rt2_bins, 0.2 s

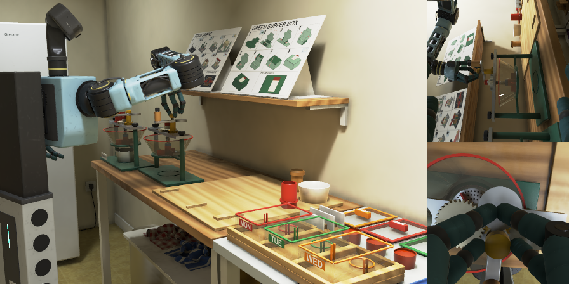R 462 -153 271, 25 -7 -97, -25 -97 1, 0, tips 18 -7 130, 19 6 130, -19 19 131, -19 -20 131. L 164 236 155, 21 -98 3, 3 -3 -100, 112, tips 19 66 131, 19 -66 131, -19 -66 131, -19 66 131. Base. Camera -824 -1454 448, 75 65 -16, 65 -76 -1

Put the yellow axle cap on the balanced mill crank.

0 128 129 126 128 128 128 255 128 128 128 128 128 128 128 128 128 128 128 128 128 128 128 128 128 128 0 128 128 128 128 128 128 128 128 128 128 128 128 128 128 128
